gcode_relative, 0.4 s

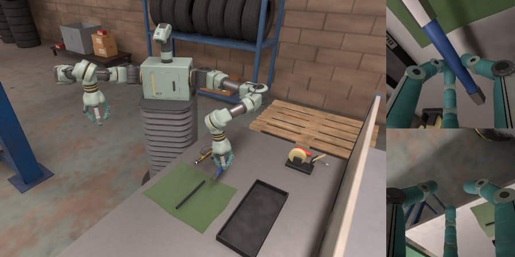R 465 -234 268, 0 0 -100, 0 100 0, 43, tips 0 -30 147, 26 15 146, -26 15 147. L 508 361 80, 11 22 -97, -43 -87 -24, 10, tips 0 24 147, 5 -5 146, -6 -5 145. Base. Camera 1394 345 854, -83 -12 -54, -14 99 -1

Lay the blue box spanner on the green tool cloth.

T1 G91 G1 X-0.1 Y-0.4 Z0.0 A0.0 B0.0 C0.0 S44.0
T2 G91 G1 X63.4 Y-92.8 Z-11.9 A4.7 B-1.8 C-2.0 S6.4
